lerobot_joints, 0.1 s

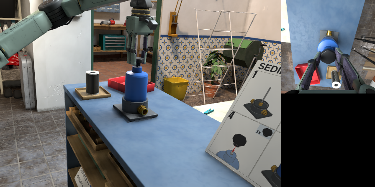R joints -10 121 84 72 -119 -104 -149, 691 -291 210, 0 0 -100, -99 15 0, 39. Torso joints 581. Base. Camera 77 -919 371, 68 66 -32, 71 -70 7
{"j1.pos": -9.6, "j2.pos": 121.3, "j3.pos": 83.7, "j4.pos": 72.3, "j5.pos": -118.5, "j6.pos": -104.5, "j7.pos": -149.4, "grip.pos": 33, "t1.pos": 581.3, "forward.pos": 0.0, "left.pos": 0.0, "turn_left.pos": 0.0}

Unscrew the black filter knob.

{"j1.pos": -9.5, "j2.pos": 121.3, "j3.pos": 83.7, "j4.pos": 72.3, "j5.pos": -118.5, "j6.pos": -104.5, "j7.pos": -149.5, "grip.pos": 44, "t1.pos": 581.3, "forward.pos": 0.0, "left.pos": 0.0, "turn_left.pos": 0.0}
